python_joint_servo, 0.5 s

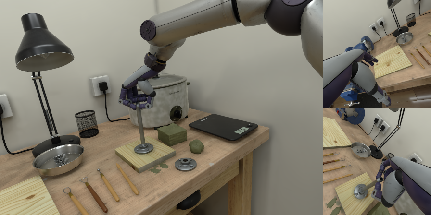R joints -23 39 69 -13 44 -9, 634 -60 1030, 0 0 -100, 83 56 0, 0, tips 18 38 112, 24 62 114, 5 34 92, -11 29 82. L joints -24 -17 119 -48 63 57, 352 324 1143, 0 0 -100, -93 -37 0, 106, tips 17 12 136, 28 -115 137, 5 -116 138, -18 -116 134. Camera 58 182 1229, 83 -47 -30, -51 -85 -10
right.servo_j([-0.404, 0.685, 1.198, -0.223, 0.770, -0.162])
right.gripper.move(0.000)
right.move_thumb(0.018, 0.038, 0.112)
right.move_index(0.024, 0.062, 0.114)
right.move_middle(0.005, 0.034, 0.092)
right.move_ring(-0.011, 0.029, 0.082)
left.servo_j([-0.421, -0.294, 2.085, -0.846, 1.103, 0.997])
left.gripper.move(0.106)
left.move_thumb(0.017, 0.012, 0.136)
left.move_index(0.028, -0.115, 0.137)
left.move_middle(0.005, -0.116, 0.138)
left.move_ring(-0.018, -0.116, 0.134)

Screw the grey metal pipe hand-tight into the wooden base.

right.servo_j([-0.510, 0.664, 1.455, -0.942, 0.831, 1.141])
right.move_thumb(0.018, 0.041, 0.110)
right.move_index(0.023, 0.055, 0.110)
right.move_middle(0.005, 0.031, 0.082)
right.move_ring(-0.011, 0.027, 0.072)
left.servo_j([-0.421, -0.294, 2.086, -0.847, 1.103, 0.998])
